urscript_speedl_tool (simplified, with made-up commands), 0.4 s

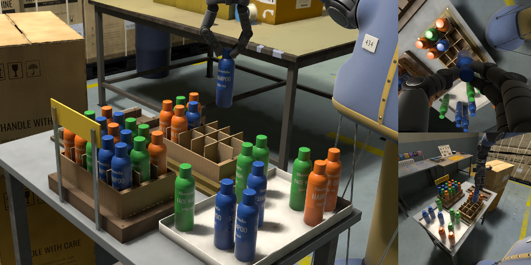R 82 369 1383, 2 100 -1, 100 -2 0, 16, tips 0 -19 176, 15 19 178, -15 19 178. Base. Camera 706, 1 40 91, 100 -3 0

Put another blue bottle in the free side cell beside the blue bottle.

speedl(in_tool([0.121, -0.102, 0.069, -0.01, 0.00, 0.32]), a=5)
rq_move(253)
set_thumb([0.000, 0.000, 0.000])
set_index([0.000, 0.000, 0.000])
set_middle([0.000, 0.000, 0.000])
set_base([0.000, 0.000, 0.000])
